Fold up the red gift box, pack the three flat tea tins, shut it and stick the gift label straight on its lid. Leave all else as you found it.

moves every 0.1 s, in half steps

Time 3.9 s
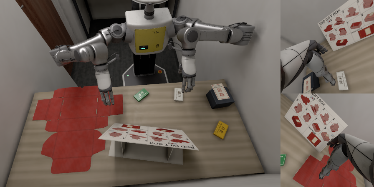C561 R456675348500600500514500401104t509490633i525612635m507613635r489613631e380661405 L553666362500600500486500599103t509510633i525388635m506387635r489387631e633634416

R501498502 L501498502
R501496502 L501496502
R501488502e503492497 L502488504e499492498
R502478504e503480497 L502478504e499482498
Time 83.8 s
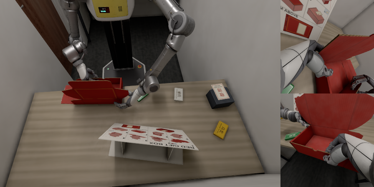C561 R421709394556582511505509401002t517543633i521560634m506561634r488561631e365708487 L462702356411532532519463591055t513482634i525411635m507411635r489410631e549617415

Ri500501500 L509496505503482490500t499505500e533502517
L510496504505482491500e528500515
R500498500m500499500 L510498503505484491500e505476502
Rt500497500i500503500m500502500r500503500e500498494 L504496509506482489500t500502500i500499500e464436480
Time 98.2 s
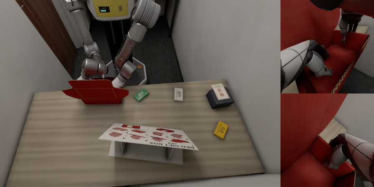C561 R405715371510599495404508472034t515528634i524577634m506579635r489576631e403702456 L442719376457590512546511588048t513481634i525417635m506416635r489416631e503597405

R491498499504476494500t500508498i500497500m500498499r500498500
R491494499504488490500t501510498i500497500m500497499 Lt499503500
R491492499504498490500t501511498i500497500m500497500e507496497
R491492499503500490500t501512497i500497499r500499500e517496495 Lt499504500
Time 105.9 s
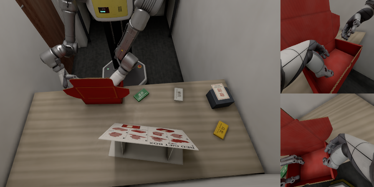C561 R404694375578562505468547418013t517541629i524567633m507573633r489579631e362703466 L446701379457590510546512588053t513486635i525417635m506416635r489416632e507582408

R546460540482470542500t502528489i499481494m499487497 L549388541
R548478532482468542500t496481507i501510504m500504503r500499500 L543416532t500497499
R548488532482470540500t496478508i501511504m500506503r500497500 L525458518
R548494532482470540500t496482507i501507503m500503502 L507488508
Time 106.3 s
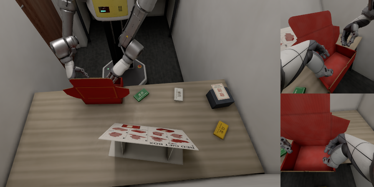C561 R411690381557581510475529408018t516536632i525569635m506572635r489576631e358699461 L452687385456589510546513588049t513482634i525417635m506416635r489416632e515566415

R548500534482470540500t499499501m500498500r500494500
R549504536482470540500t500500501i500500501m500500501r500499500
R549508536482470540500i500499500m500499500r500497500
R549524536483472539500m500499500
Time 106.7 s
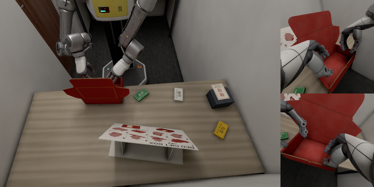C561 R421692389525597506492508401022t515532634i525570636m506571635r489571631e356696455 L452687385456589510546512588049t513482634i525417635m506416635r489416632e515565415

R547550535485474536500i500499500
R535572527489480526500t500503500i500497500m500497500r500498500
R519578514494490513500t500505499i500498500m500499500r500497500
R505564507t501516496i499492498m500496499r500494500
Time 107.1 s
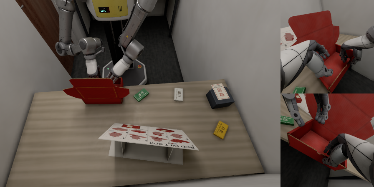C561 R427707393508600501503501400016t516535634i525567635m506568635r489568631e355697458 L452687385456589510546512588049t513482634i525417635m506416635r489416632e515565415

R501534502t500502500i500498500m500498500r500498500
R501510502t499496501i500496500m500496500r500497500
Ri500498501m500496501r500495500
Ri500496500m500496500
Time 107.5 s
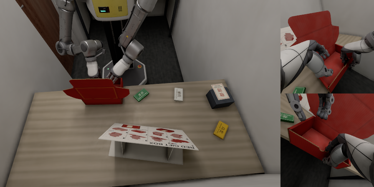C561 R427710393508600501503501400012t516534634i525562635m506563635r489562631e355698460 L452687385456589510546512588049t513482634i525417635m506416635r489416632e515565415

Ri500495500m500495500r500495500
Ri500495500m500495500r500495500
Ri500495500m500495500r500495500
Ri500496500m500495500
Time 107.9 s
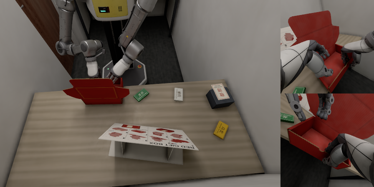C561 R427710393509600501503501400007t516534634i525557636m506557635r489556631e355698460 L452687385456589510546512588049t513482634i525417635m506416635r489416632e515565415

Rt502519494i498491496m500496497
Rt504535486i496483491m500492495
Rt506543477i495478487m499490493r500496500
Rt505538479i495477487m499489494r500493497
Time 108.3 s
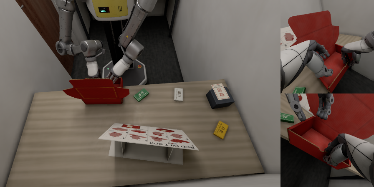C561 R427710393509600501502501400000t517542633i525555635m505555634r489555632e355698460 L452687385456589510546512588049t513482634i525417635m506416635r489416632e515565415

Rt505538479i494476487m499488494r500492496
R500498494500504500500t504538479r500491496e498496490 L512492497499504498500
R498498479500512500500t504538479r500493497 L537476491498512496500
R498498464500520500500t504539478 L559462485497518493500
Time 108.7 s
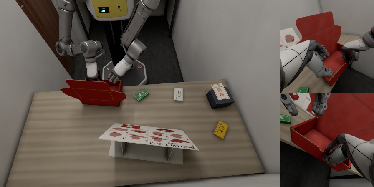C561 R426710390509600500497501400000t517541633i524554635m502553634r488553631e355698459 L457684383459590512551512585049t513482634i525417635m506416635r489416632e520564417

R500498452500526500500t504539478 L569458483499520492500
R500500446501530502500t504539478 L568458481499520492500
R500500442499530503500t504539478r501494497 L566460482497520493500
R499498444498528501500t504539478 L564460483497520493500
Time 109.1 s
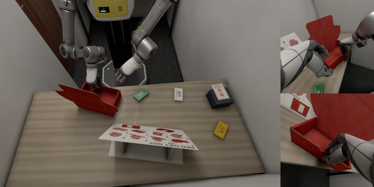C561 R426710378509600499477501403000t517541633i524554635m502553634r489552631e364698453 L471675379467593516564510576049t513482634i525417635m506416635r489416632e540561424

R498498451498526501500t503539478 L562458483499520492500
R498498468498518501500t501523490i497486493m503494497r500497499 L553466487500516494500
R499498487t500502500i500499500m500499500r499500500 L531480492498508496500
R498498496t500499500i500501500m499501500r500501500e500494489
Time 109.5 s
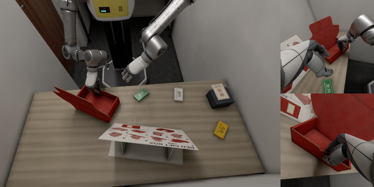C561 R426710372508600497467500406000t517539634i524555635m503554634r488553631e369697449 L481670377472594518571507570049t513482634i525417635m506416635r489416632e561569433

R496498500500502500500e498496490
Rt500500499i500501499m499501499r500502500
R501498502500500500500m499501500r500502500
R502498504t500497500i500506500m499506500r500506500
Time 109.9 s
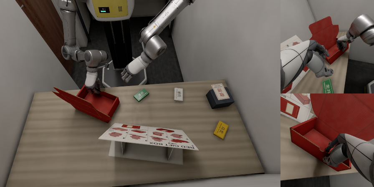C561 R426710372508600497466500406002t517538633i524557634m502556634r488554631e368697448 L480670377472594518571507570049t513482634i525417635m506416635r489416632e561570433

Rt499494500i500511500m501509501r500508500 L500498504
Rt499494501i500509501m503509501r500513501
Rt500498501r500509500
R500480500t500498501i500504501m503505501r501506500
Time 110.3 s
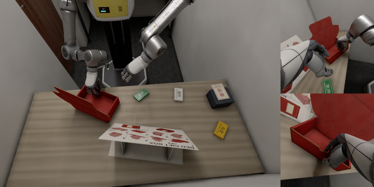C561 R426709372508600498466501406018t516533634i524567635m505566635r488567631e368697448 L481670377472594518571507570049t513482634i525417635m506416635r489416632e562570433

R500442500m502504500r501504500 L499500503
R491418510500494496500i500503500m501504500r500504500
R472422527500480489500t500497500i500503500m501504500r500505500
R460442535500466483500t500498500i500502500m500502500r500502500e435492522
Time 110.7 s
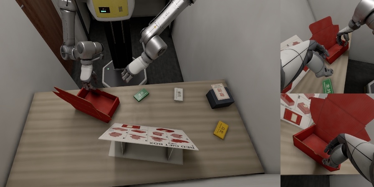C561 R424696374512599498472502404023t515531634i524570636m506571635r489571631e367695445 L481670377472594519571507570049t513482634i525417635m506416635r489416632e562570433

R464470530497456477500t499495500i500504500m500504500r500504500e421496541
R474490521496454474500t500498500i500502500m500502500r500501500
R481504516498454473500t499496500i500504500m500505500r500504500
R486506512497462477500t499494500i500507500m500507500r500507500
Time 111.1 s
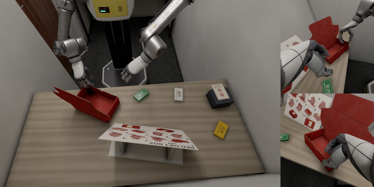C561 R419692379529596503505502400031t515527634i524574636m506574635r489574631e352694455 L480670377472594518571507570049t513482634i525417635m506416635r489416632e562570433

R492504507499480487500t498491500i500510500m500509500r500510500
hold
hold
hold
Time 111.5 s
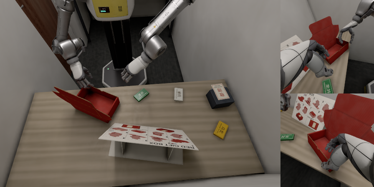C561 R418693380534594505514501401049t513519634i525584636m506583635r489584631e348694458 L481670377472594518571507570049t513482634i525417635m506416635r489416632e562570433

R500498500
hold
L497500503500502500500
L490504508501504502500
L481508516503506501500
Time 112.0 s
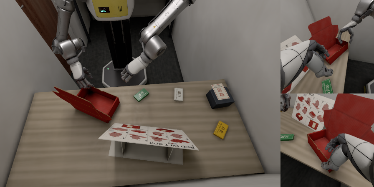C561 R418693380534594505514501401049t513519634i525584636m506583635r489584631e348694458 L480671377472594519572507569049t513482634i525417635m506416635r489416632e562571432

L471514525504510500500
L461518531507514501500e506546483
L453522538507516501500e511564480
L448522543508518503500e511574478
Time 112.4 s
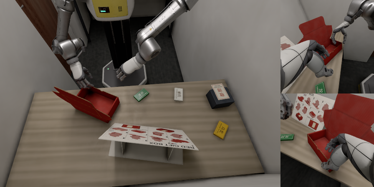C561 R418693380534594505513501401049t513519634i525584636m506583635r489584631e348694458 L472674383474593526578505562049t513482634i525417635m506416635r489416632e562578429

L443520547508520503500e508584477
L440518550507520506500e510592481
L440516550505520507500e511602485
L443510547503518507500e511612489
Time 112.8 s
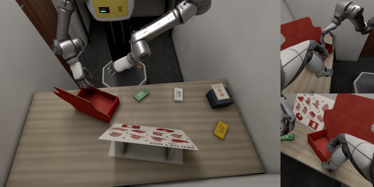C561 R418693379534594505513501401049t513519634i525584636m506583635r489584631e348694458 L461678392475591533585504552049t513482634i525417635m506416635r489416632e564596425

L451504539501516508500e511618495
L458498530497510510500e511624506
L467492520496504510500e510626515
L480488508493498509500e511628526
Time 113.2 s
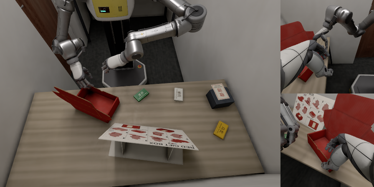C561 R418693380534594505513501401049t513519634i525584636m506583635r489584631e348694458 L451679399474590535590509543049t513482634i525417635m506416635r489416632e566620426

L496484495493492509500e509632537
L514484481493482509500e507630549
L534486471492474507500e507626560
L556490462491468506500e505620571
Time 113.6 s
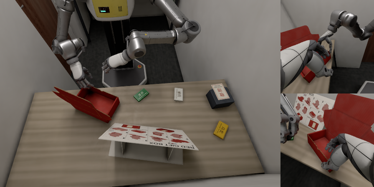C561 R418693380534594505514501401049t513519634i525584636m506583635r489584631e348694458 L452676396466590528585516550049t513482634i525417635m506416635r489416632e568647436

L578498458494462502500e504612580
L597506458498456501500e502604585
L617514463501450497500e501596592
L633520472503448497500e497584594
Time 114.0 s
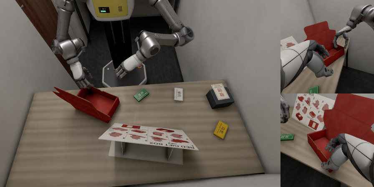C561 R418693380534594505514501401049t513519634i525584636m506583635r489584631e348694458 L473676385458590513563519576049t513482634i525417635m506416635r489416632e569669455

L642528483506448493500e495572595
L646534497508448493500e495562593
L644536509510448492500e493550589
L638536520511452491500e492542581
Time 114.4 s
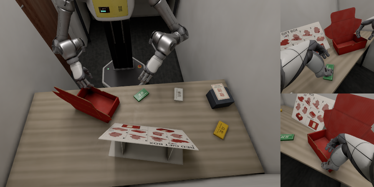C561 R418693380534594505514501401049t513519634i525584636m506583635r489584631e348694458 L504683384458591501530512595049t513482634i525417635m506416635r489416632e569683476

L628534528511456491500e491532573
L612530532511462491500e491524562
L593526533510468492500e493518552
L573520531508474493500e496512538
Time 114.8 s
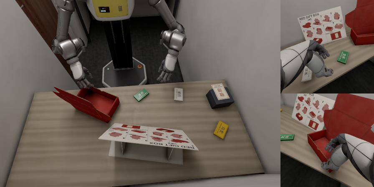C561 R418693380534594505513501401049t513519634i525584636m506583635r489584631e348694458 L527690389462593498504504600049t513482634i525417635m506416635r489416632e567689491

L551512525506482493500e497508525
L528506515505490496500e498502512
L509500505e498500501
Le500500496
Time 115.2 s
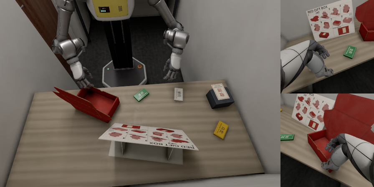C561 R418693380534594505513501401049t513519634i525584636m506583635r489584631e348694458 L537693394465594497491500600049t513482634i525417635m506416635r489416632e566690496

hold
hold
hold
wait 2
L496498502
